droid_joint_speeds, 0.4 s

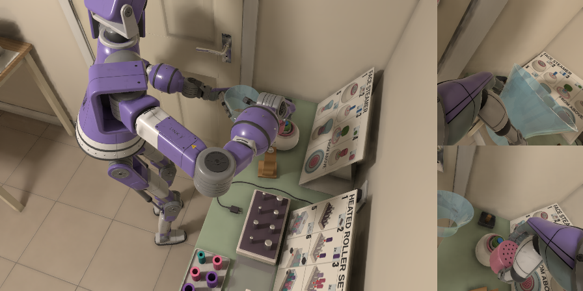R joints 95 62 -91 110 74 -47 16, 480 -185 209, -1 0 -100, 80 60 0, 49, tips 15 13 124, 24 78 126, 6 77 125, -10 43 56. L joints 3 26 -31 103 -51 -8 148, 411 35 63, 41 -87 -28, -90 -43 0, 92, tips 15 8 124, 21 -102 125, 4 -96 126, -12 -95 121. Torso joints 515. Base. Camera 119 -864 1156, 12 56 -82, 97 -25 -2

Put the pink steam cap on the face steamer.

[-0.11, -0.61, 0.04, -0.69, 0.17, 0.08, -0.36, 0.64, 0.000, 0.001, 0.000, 0.000, 0.000, 0.000, -0.002, 0.000, 0.000, 0.000, 0.000, 0.000, 0.00, 0.00, 0.00, 0.00, 0.00, -0.01, 0.00, 0.20, 0.000, 0.000, 0.000, 0.000, 0.000, 0.000, 0.000, 0.000, 0.000, 0.000, 0.000, 0.000, 0.000, 0.000, 0.000, 0.000]
